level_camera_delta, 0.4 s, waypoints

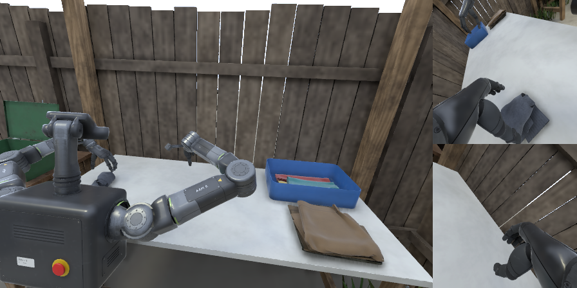R -128 448 957, 4 95 31, -25 -29 92, 54, tips 15 12 124, 21 81 125, 4 81 126, -12 82 121, -28 84 110. L -623 547 1005, -2 100 0, -100 -2 8, 96, tips 15 12 123, 21 -104 125, 4 -107 125, -13 -106 122, -28 -104 102. Base. Camera 641, 1 35 94, 100 -4 0

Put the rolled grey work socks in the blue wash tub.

R500500500500500500499t500499500i500501500m500501500r500500500l500500500 L498534496501486507500t500500500i500498500m500500500r500500500l500500500 B500500500
